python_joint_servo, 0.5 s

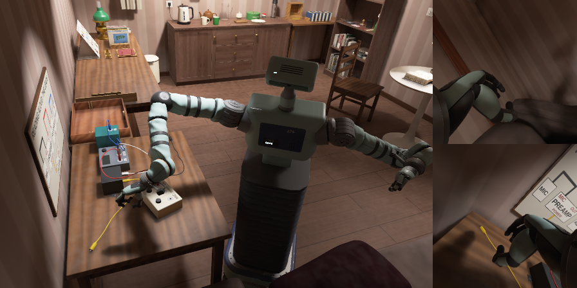R joints 106 87 -119 103 69 -80 147, 550 -502 143, 24 -15 -96, 39 -89 24, 14, tips 14 21 90, 14 59 92, 5 36 62. L joints -16 60 57 129 122 -63 17, 379 381 314, 47 -46 -76, -79 18 -59, 15, tips 14 -20 91, 14 -59 92, 5 -37 62. Torso joints 202. Base. Camera 1293 2 998, -81 -20 -55, -26 97 4
right.servo_j([1.854, 1.523, -2.071, 1.797, 1.199, -1.399, 2.571])
right.gripper.move(0.014)
right.move_thumb(0.014, 0.021, 0.090)
right.move_index(0.014, 0.059, 0.092)
right.move_middle(0.005, 0.036, 0.062)
left.servo_j([-0.286, 1.046, 0.989, 2.253, 2.135, -1.094, 0.299])
left.gripper.move(0.015)
left.move_thumb(0.014, -0.020, 0.091)
left.move_index(0.014, -0.059, 0.092)
left.move_middle(0.005, -0.037, 0.062)
torso.move(0.202)
base.move(0.000, 0.000, 0.000)

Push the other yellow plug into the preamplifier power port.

right.servo_j([1.705, 1.529, -2.046, 1.561, 1.067, -1.005, 2.682])
right.move_thumb(0.014, 0.020, 0.090)
left.servo_j([-0.285, 1.045, 0.986, 2.253, 2.133, -1.093, 0.298])
left.move_thumb(0.013, -0.019, 0.091)
